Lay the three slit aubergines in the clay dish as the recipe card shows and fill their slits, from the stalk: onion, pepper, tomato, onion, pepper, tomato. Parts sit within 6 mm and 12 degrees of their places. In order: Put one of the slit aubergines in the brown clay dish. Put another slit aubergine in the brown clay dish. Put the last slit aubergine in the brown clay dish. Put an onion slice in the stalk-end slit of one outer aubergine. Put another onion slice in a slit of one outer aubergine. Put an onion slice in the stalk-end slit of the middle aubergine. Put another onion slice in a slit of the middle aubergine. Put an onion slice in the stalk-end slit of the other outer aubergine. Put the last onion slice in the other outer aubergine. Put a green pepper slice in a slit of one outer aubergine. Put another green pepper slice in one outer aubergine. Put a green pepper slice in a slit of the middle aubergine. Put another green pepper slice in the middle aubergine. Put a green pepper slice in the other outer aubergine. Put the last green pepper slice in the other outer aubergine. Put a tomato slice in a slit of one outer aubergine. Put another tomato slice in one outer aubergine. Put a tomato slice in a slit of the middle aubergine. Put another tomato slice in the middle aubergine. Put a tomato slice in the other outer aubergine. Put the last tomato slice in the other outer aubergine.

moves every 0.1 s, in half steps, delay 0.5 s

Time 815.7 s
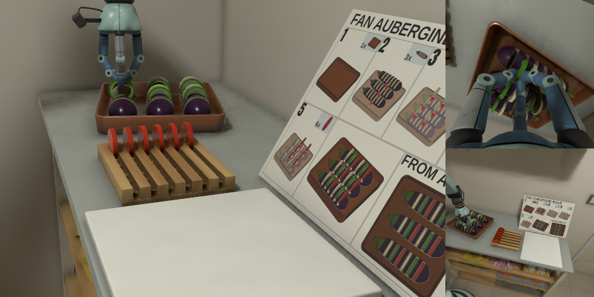C519 R451559536501599486483514598004t500487647i506506645m493506645e405444495

Rt500492499i510504501m490504501
Rt500494499i509503501
Ri507502501m493502501
hold
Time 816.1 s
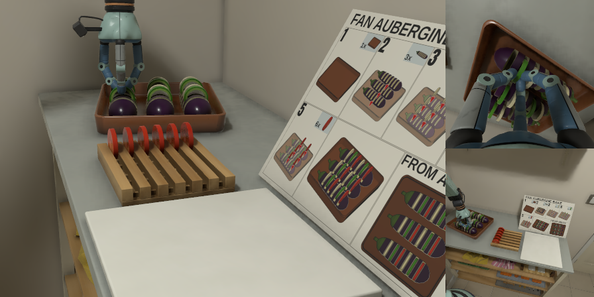C519 R451562536501599487483514598007t500486647i507507645m492507645e406445495

Ri502500501
R500494500t500501500
R500478500
R501464492500506500500
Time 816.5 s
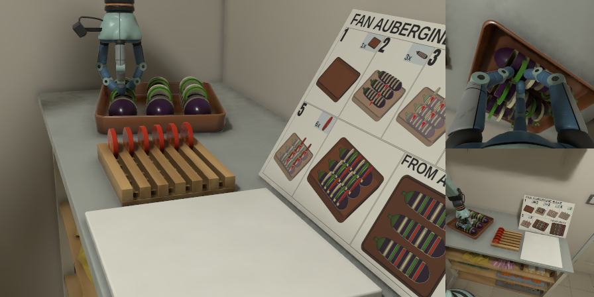C519 R451562536502599487483513598024t500478647i516510646m484511646e406444495

R505468463502522500500
R510478432504538500500
R511488408506554499500
R513496396506564499500
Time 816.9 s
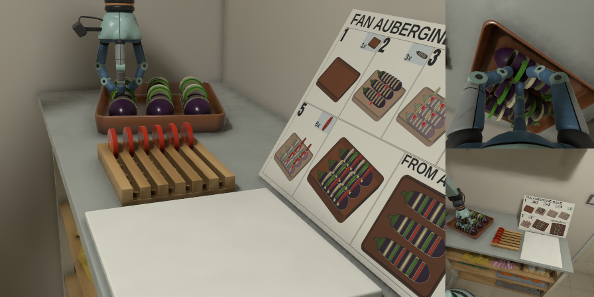C519 R451561536502599487483513598027t500478646i518511647m482511646e405443495

R513500394506566499500
R513500394506566499500
R515498393504568498500
R515500393503566496500
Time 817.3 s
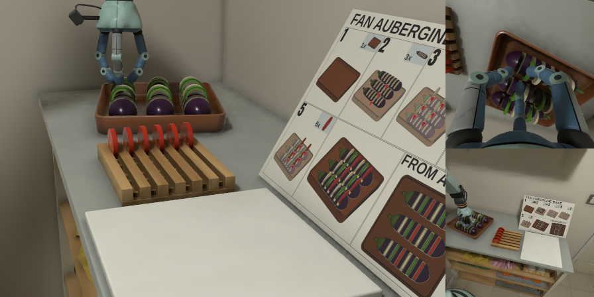C519 R452555526499599489504511599026t500479646i518511647m482511646e404437486

R513500392503568496500
R511502396503564496500
R511508410501556494500
R508514433500542496500
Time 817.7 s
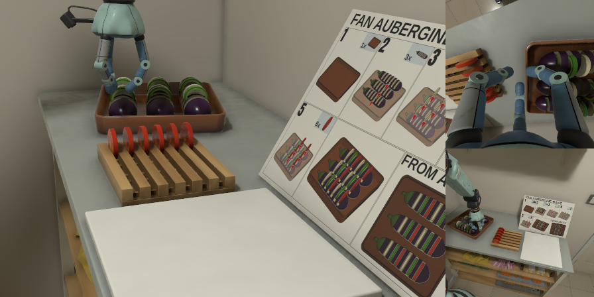C519 R455555503496600495551506586026t500479646i518511647m482511646e404432473

R504512465500522498500
R501506490
R500504498
R500502500
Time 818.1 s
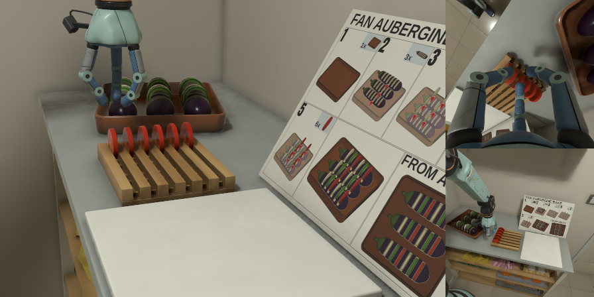C519 R458555480499600500586501551026t500479646i518511647m482511646e403429463

hold
hold
R500512500
R500526500
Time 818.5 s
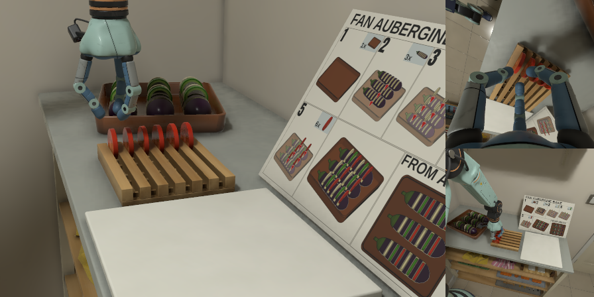C519 R459557474500600501593500537026t500479646i518511647m482511646e404429461

R500532500
R500530500t500504500i495497500m504498500
R500524500
R500516500t500505500m504498500
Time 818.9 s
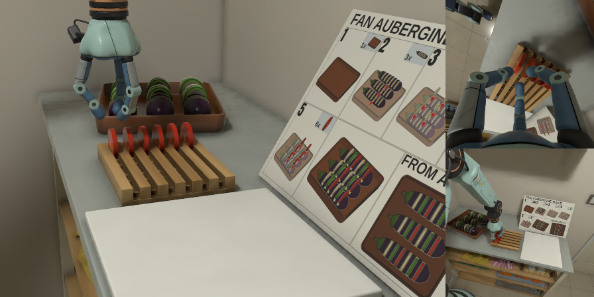C519 R459558474500600500593500538026t500479646i519511647m482511646e405429461

R500508500t500504500i495497500m504498500
R500504500t500504500i495497500m504498500
Rt500504500i495497500m504497500
Rt500499500i499499499m504497500
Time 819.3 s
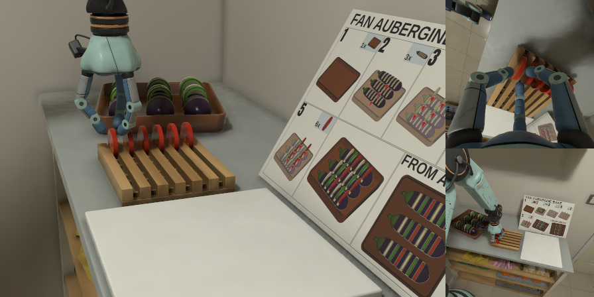C519 R459565474500600500593500538021t500482646i516509647m484509646e409432462

Rt500499500m504497500
Rm505497500
Rm505497500
Rt500502499i499499500m502498499
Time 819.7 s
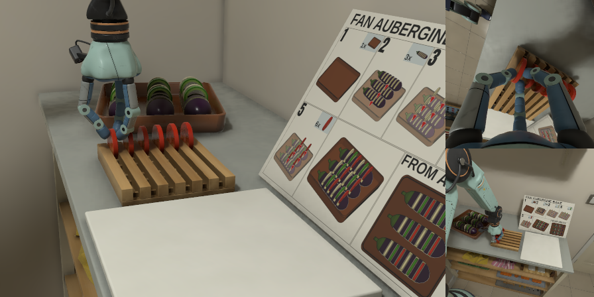C519 R459566474500600500593500538012t500486647i511507647m488508647e410433463

Rt500506497i495497497m504496496
Rt500507497i493496496m505495495
R500498500i494496497
R500490500i497497499
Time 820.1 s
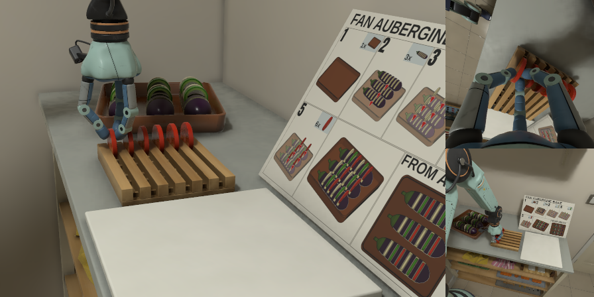C519 R459566474500600500593500538010t500484647i511506646m492506648e410433463

R500478500
R500454500
R500434502
R504430514500494500500
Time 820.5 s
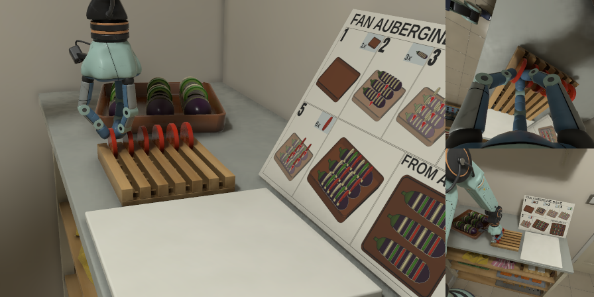C519 R459566474500600500593500538005t500486646i508505645m494505646e410433463

R510438531500486502500
R521458558498474502500
R531478583498462502500i498496498m503495498
R534492595498454502500
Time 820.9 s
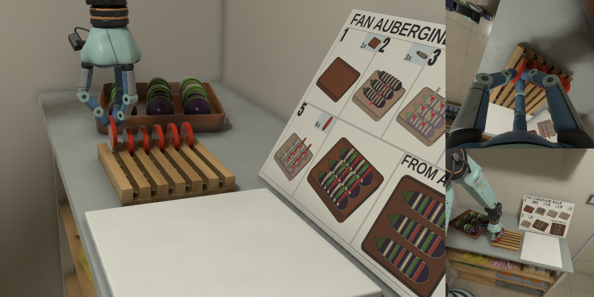C519 R459557474500600500593499538005t500486646i508505645m494505646e404429461

R534498595498454502500
R534502595500454502500
R534502593500456502500
R532502595500456500500
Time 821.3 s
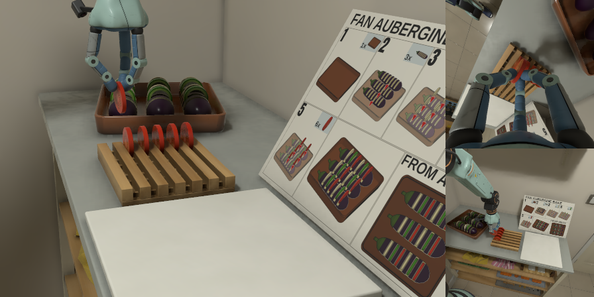C519 R463547486499600499584501555005t500486646i508505645m494505646e402428465

R532502595500456500500
R534500595500454500500
R534500595500454500500
R532502593500456500500
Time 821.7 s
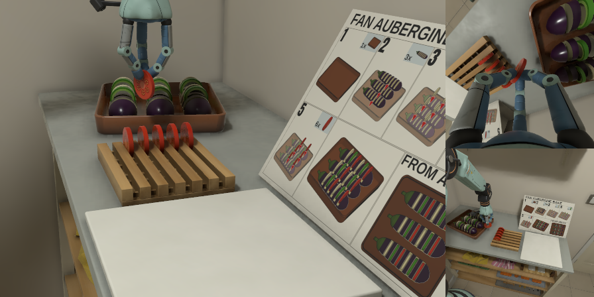C519 R470546506498600498560503580005t500486646i508505645m494504646e409435474

R532502595498456500500
R534502595498454498500
R532506591500456498500i499497499m502495498
R528516577500462498500
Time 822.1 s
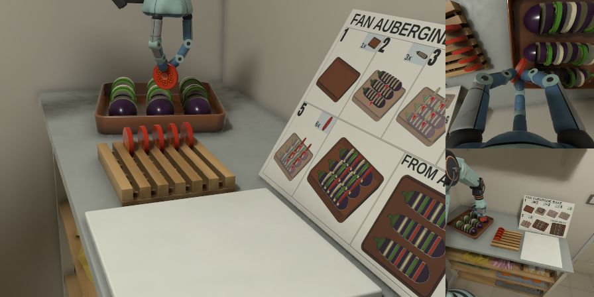C519 R478546527498600496529504596005t500486646i508505645m494504646e415446486

R522524560500470500500
R512520533502482500500
R505512511
hold
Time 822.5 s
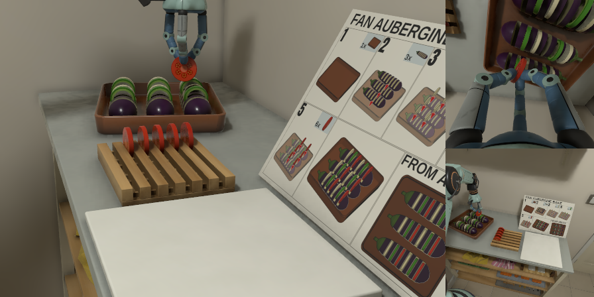C519 R485547547500600494496506600005t500486646i508505645m493504646e420462498

hold
hold
Rt500506497i500496499
hold
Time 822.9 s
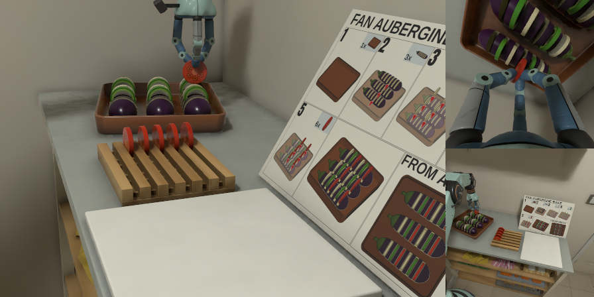C519 R488551556501600494481506598005t500486646i508505645m493504646e423474503

hold
R496506500498500498500
R494512501496498499500t500506498i496498498m505497497
R494518503
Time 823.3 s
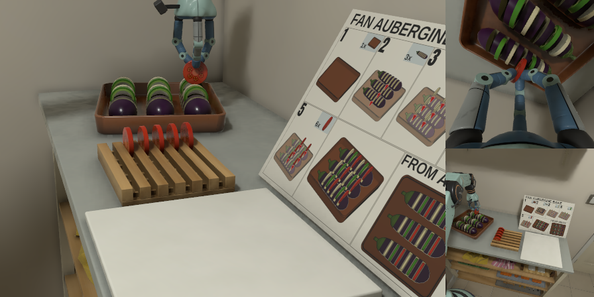C519 R488551556501600494481506598005t500486646i508504645m493504646e423474503

R498522500
R500528500
R500532500
R500528500
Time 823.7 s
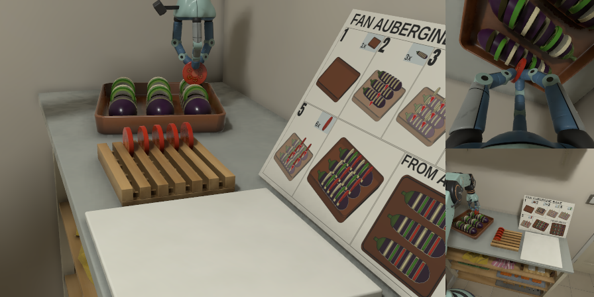C519 R487552556502600493480507598005t500485646i508504645m494504646e422474504

R500520500t500505498
R500514500t500502498i499499499m501498498
R500508502t500498499i505502500m494502500
R500504502t500495500i508504501m490504501
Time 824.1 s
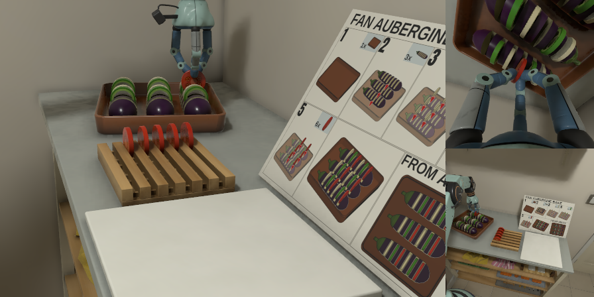C519 R487558556502600493480508598005t500486647i508505645m494505646e423476505

Ri509504502m489505502
Rt500497501m492504501
Rm497502500
Ri501501500
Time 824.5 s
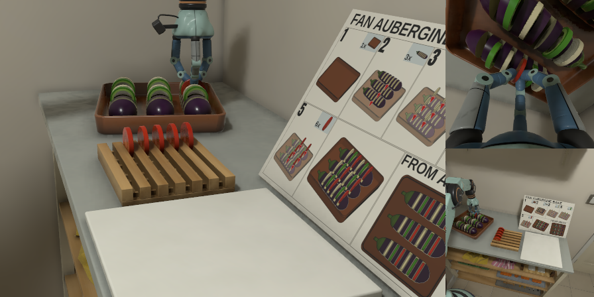C519 R487561556502600493480508598006t500485646i508506645m493505645e423477505

R500496500
R500480500
R500464496500502500500t500498500i501501500m499501500
R492468471502512500500
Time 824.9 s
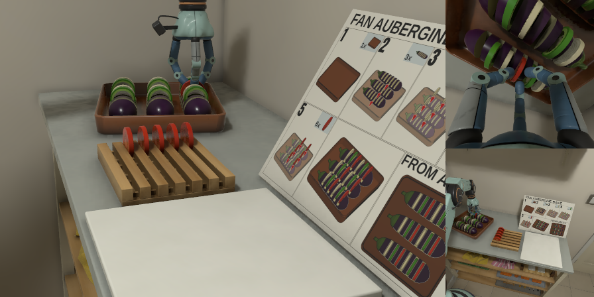C519 R487562556502600493480508598023t500481647i517509647m483510647e423477505

R485478441502526502500
R477488416502538502500i501500500m499500500
R474496406502546500500
R473498401502550500500
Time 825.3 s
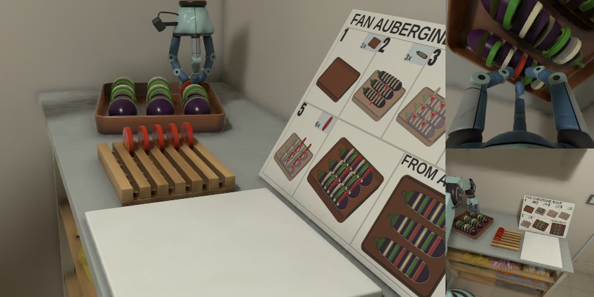C519 R487558556502600493481508598023t500480647i517510647m483510646e423475504

R471498401502550502500
R471498401502550502500
R473500401502550500500
R473500401500550500500
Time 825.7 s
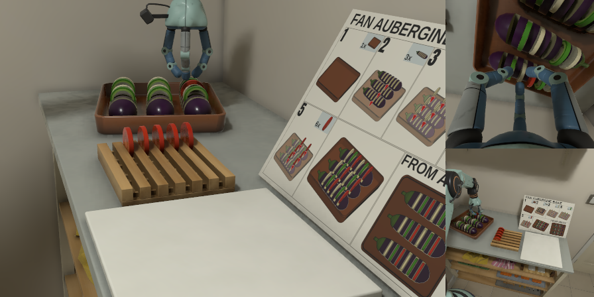C519 R482555540500600495507505600026t500479647i518510647m482511646e420458494

R474498403500550500500
R474498403502550500500
R471500401502550500500
R473500401500550498500
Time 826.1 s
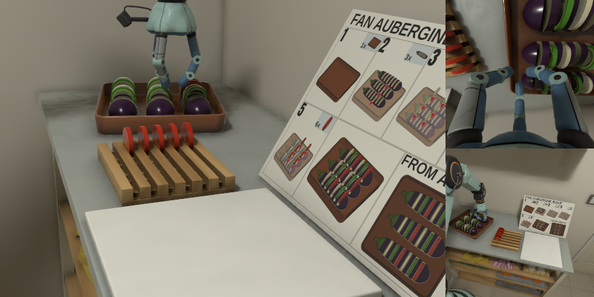C519 R476555518499600497544503590026t500479647i518510647m482510646e416445482

R474500403500548498500
R475506416500542500500
R482514434500534500500
R491514461500520500500
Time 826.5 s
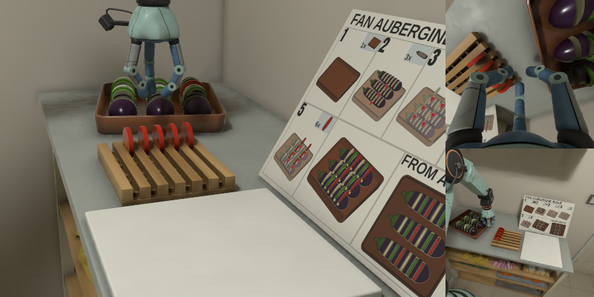C519 R470555496499600500574501567026t500479647i518510647m482510646e411436471

R496508486
R500504498
R500502500
hold
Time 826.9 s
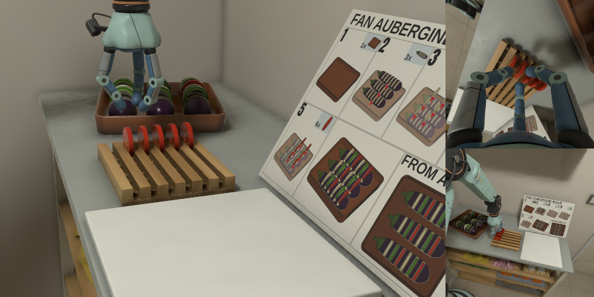C519 R465556478500600501592500540026t500479647i518510647m482510646e408431463

hold
R500512500
R500526500
R500532500
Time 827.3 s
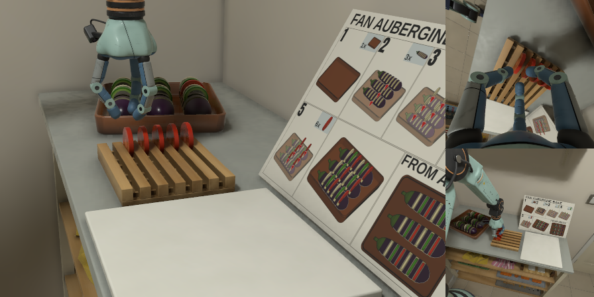C519 R465558476500600501593500537026t500479647i518510647m482510646e408432462

R500530500t500506500i495498500m504498500
R500522500
R498516500t500506500i495497500m504498500
R500510500t500506500i495497500m504498500
Rt500506500i495497500m504498500
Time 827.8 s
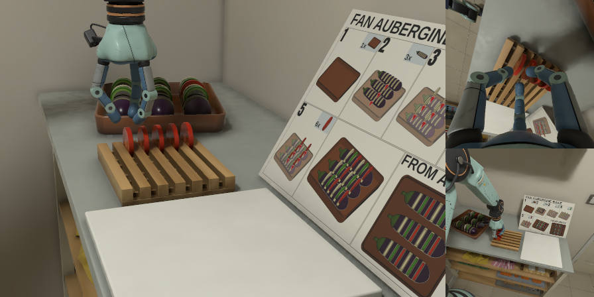C519 R465561476500600500593500537026t500479647i518510647m482510646e411434463

R500502500t500501500i498498500m504497500
Rt500500499i500499499m505497500
Rm505496500
Rm505496499
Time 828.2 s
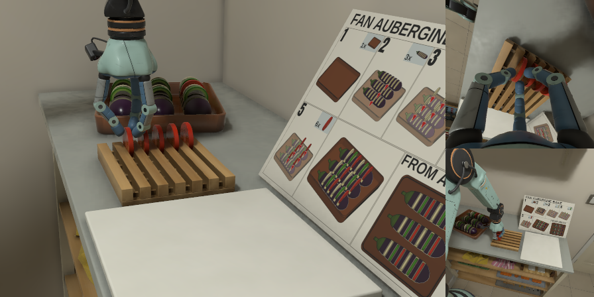C519 R465566476500600500593500537016t500485647i514508647m485509647e413436464

Rm506496499
Rt500505498i496497498m504497497
Rt500508496i492495496m506495495
Ri493496497
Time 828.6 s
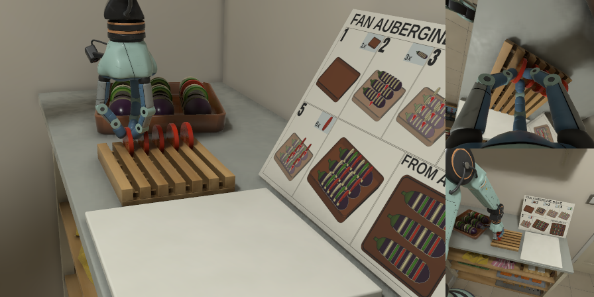C519 R465566476500600500593500537011t500486647i512507647m489507647e413436464

R500498500t500507497m506495496
R500490500m505495497
R500478500
R500454500
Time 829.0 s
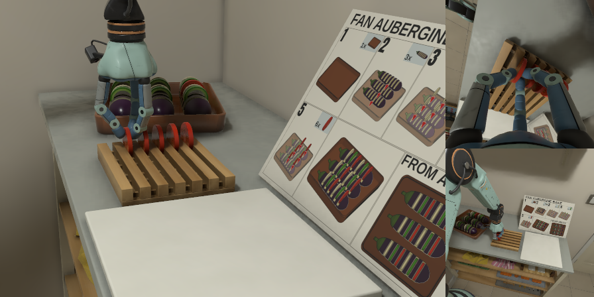C519 R465566476500600500593500537008t500486647i511506646m493506647e413436464

R502432502500498500500
R506428513498492500500
R512438531498482500500
R525458557498464502500
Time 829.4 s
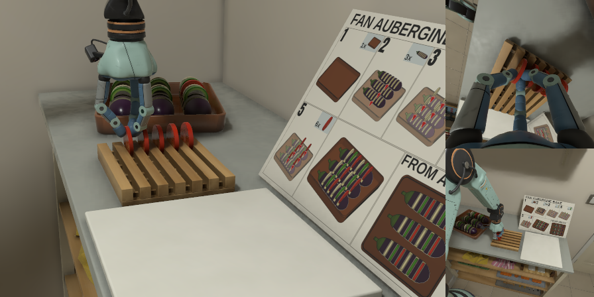C519 R465565476500600500593500537005t500487646i508506645m494506646e412434463

R536478580498448502500
R542494592498442502500
R540500594498440502500
R540502594498440502500
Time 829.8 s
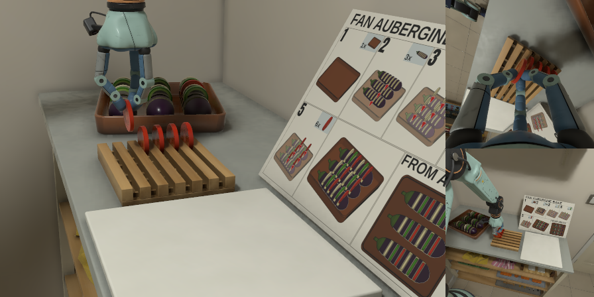C519 R466551478500600500591500542005t500487646i508506645m494506646e404429463

R540500594498440502500
R540500592500440502500
R540502594500440500500
R540504594498440498500
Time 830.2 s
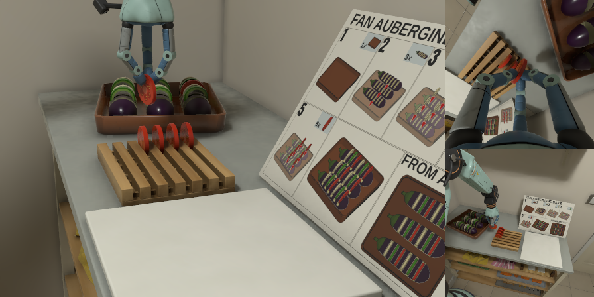C519 R473546495499600498568502573005t500487646i508506645m494506646e410435471

R537506590498442498500
R532514577498448500500
R525524557500460500500
R514522532500476498500
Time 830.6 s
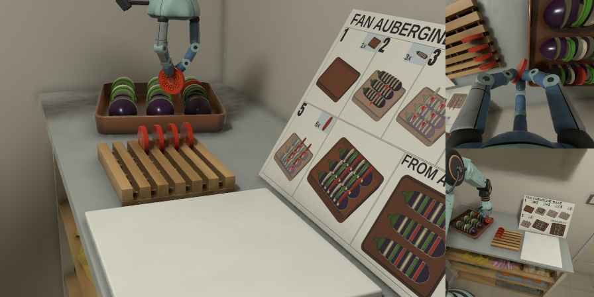C519 R482546516498600496529505596005t500487647i508506645m494506646e417446482

R505512511
hold
R500502498
hold
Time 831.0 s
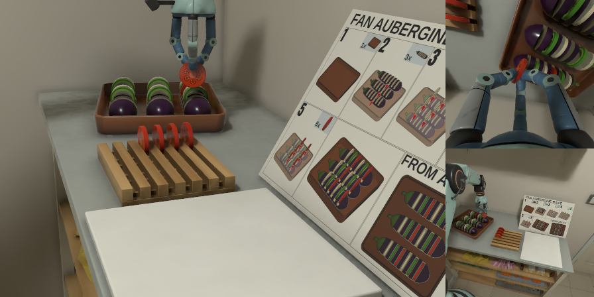C519 R490548534500600493488507599005t500487647i508506645m494506646e423460492

hold
hold
R496504499
R494512497502500502500
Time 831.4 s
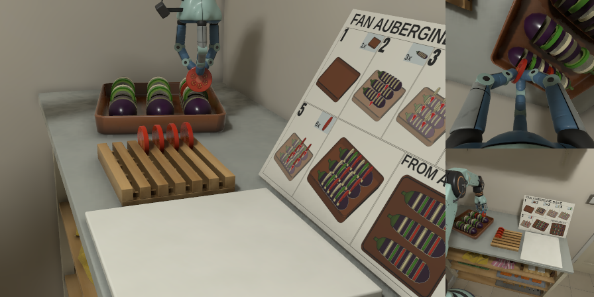C519 R491551537501600493481507598005t500487647i508506645m494506646e423462493

R496518499
R500522500
R500528500
R500532500
R500528500
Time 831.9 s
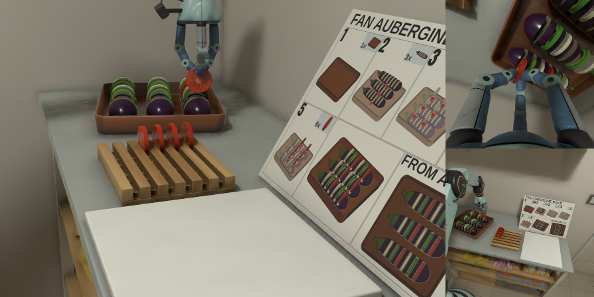C519 R490552536501600493481507598005t500487647i508506645m494506646e423461493

R500522500
R500514500t500503498i499498499m501497498
R500508502t500498500i505501501m494501500
Rt500494500i508504501m490504501
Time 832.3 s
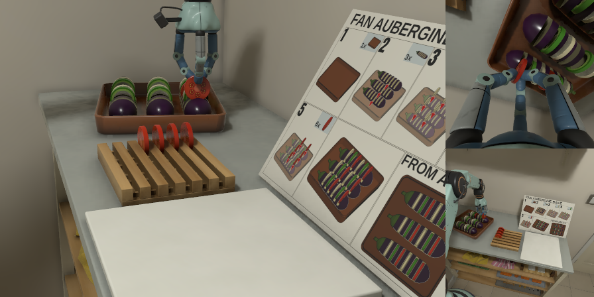C519 R490557536501600494481506598005t500487647i508506645m494506646e424463494

Ri509504501m490504501
Rt500496500m492504501
Rm497502500
Ri501500500m499500500
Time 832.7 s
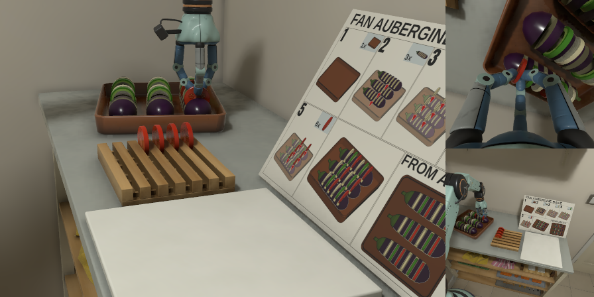C519 R490561536501600494481506598005t500486646i508506645m494506646e425465494

R500496500
R500480500
R498466496500504500500t500499500i501501500m499501500
R488468469500520500500
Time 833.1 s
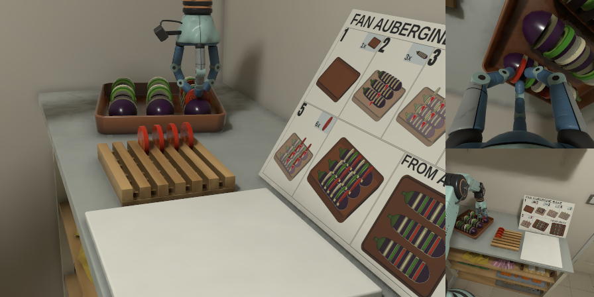C519 R490562536501600494481506598022t500481647i517510646m484510647e425465494

R480478440500538500500t500499500
R473488417502552500500
R470496405504562500500
R470498403502566500500
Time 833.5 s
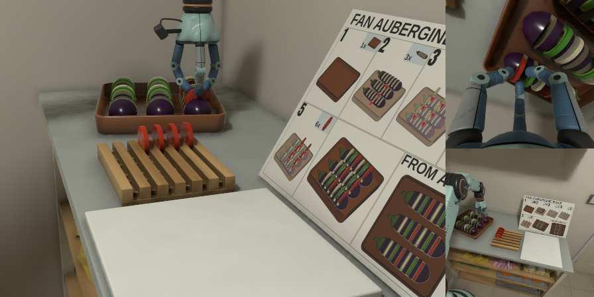C519 R490559536501600494482506598023t500480647i517510646m483510646e424463493

R468498403502568502500
R468500403502568500500
R468500403502568500500
R468500405502566500500
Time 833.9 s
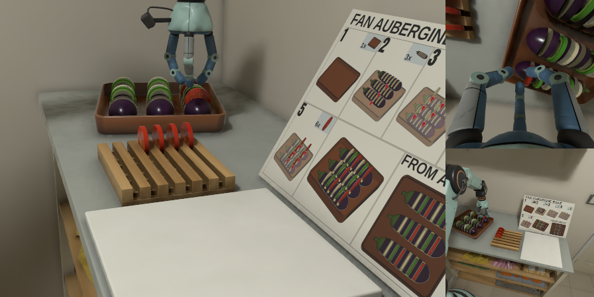C519 R485555522500600496513504599025t500479647i518511646m482511646e420450484

R470500405502564498500
R471506415500558498500
R477514430500548500500
R487514459500528500500
